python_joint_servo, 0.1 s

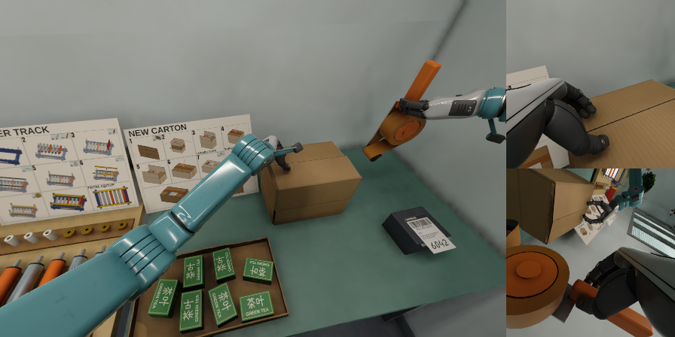R joints 66 42 -7 45 97 -80 -150, 668 -432 371, 94 17 -29, -19 98 -5, 16, tips 15 30 124, 21 61 125, 4 61 125. L joints 51 -5 -45 77 6 -63 72, 609 -96 216, 19 -54 -82, -98 -19 -10, 42, tips 16 -19 124, 21 -75 125, 4 -77 125. Torso joints 335. Base. Head 0 44. Camera 141 0 635, 72 0 -69, 0 -100 0
right.servo_j([1.151, 0.726, -0.122, 0.790, 1.699, -1.402, -2.610])
right.gripper.move(0.016)
right.move_thumb(0.015, 0.030, 0.124)
right.move_index(0.021, 0.061, 0.125)
right.move_middle(0.004, 0.061, 0.125)
left.servo_j([0.890, -0.084, -0.780, 1.346, 0.110, -1.107, 1.251])
left.gripper.move(0.042)
left.move_thumb(0.016, -0.019, 0.124)
left.move_index(0.021, -0.075, 0.125)
left.move_middle(0.004, -0.077, 0.125)
torso.move(0.335)
base.move(0.000, 0.000, 0.000)
head.move(0.000, 0.768)

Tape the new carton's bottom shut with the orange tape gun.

right.servo_j([1.151, 0.720, -0.103, 0.793, 1.677, -1.408, -2.608])
right.gripper.move(0.001)
right.move_thumb(0.014, 0.056, 0.114)
right.move_index(0.020, 0.043, 0.118)
right.move_middle(0.005, 0.053, 0.122)
left.servo_j([0.888, -0.086, -0.782, 1.336, 0.110, -1.103, 1.251])
left.gripper.move(0.043)
left.move_thumb(0.015, -0.018, 0.125)
left.move_middle(0.004, -0.078, 0.125)
head.move(0.001, 0.768)
